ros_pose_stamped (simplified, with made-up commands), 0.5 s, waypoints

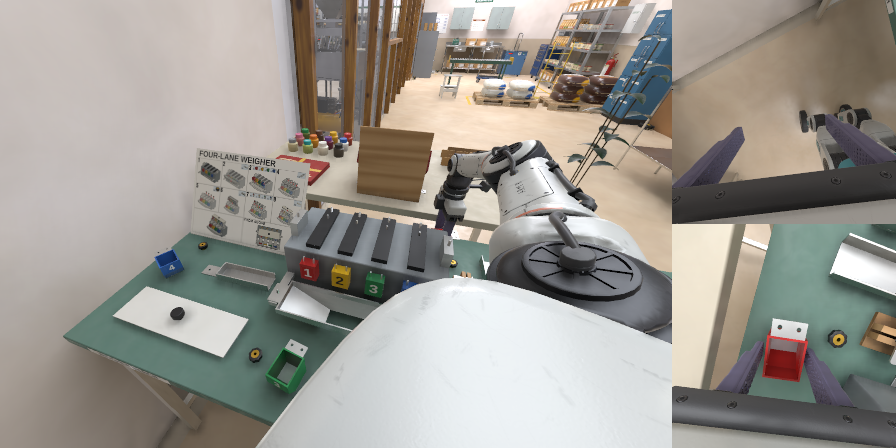R 215 -801 819, 0 0 -100, -47 89 0, 64. L 321 335 1090, 0 0 -100, 0 -100 0, 128. Base. Head -55 37. Camera 120 -71 1372, 46 -65 -60, -82 -58 0
right_pose: {position: {x: 0.2150, y: -0.8009, z: 0.8191}, orientation: {x: -0.240, y: 0.971, z: -0.001, w: 0.000}}
right_gripper: {position: 0.0637}
left_pose: {position: {x: 0.3206, y: 0.3354, z: 1.0903}, orientation: {x: 1.000, y: 0.002, z: 0.000, w: 0.001}}
left_gripper: {position: 0.1280}
base: {forward: 0.0000, left: 0.0000, turn_left: 0.000}
head: {pan: -0.957, tilt: 0.647}

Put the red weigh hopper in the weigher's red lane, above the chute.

right_pose: {position: {x: 0.2146, y: -0.8010, z: 0.8193}, orientation: {x: -0.236, y: 0.972, z: -0.001, w: 0.000}}
right_gripper: {position: 0.0576}
left_pose: {position: {x: 0.3206, y: 0.3354, z: 1.0903}, orientation: {x: 1.000, y: -0.002, z: 0.000, w: 0.002}}
head: {pan: -0.956, tilt: 0.648}
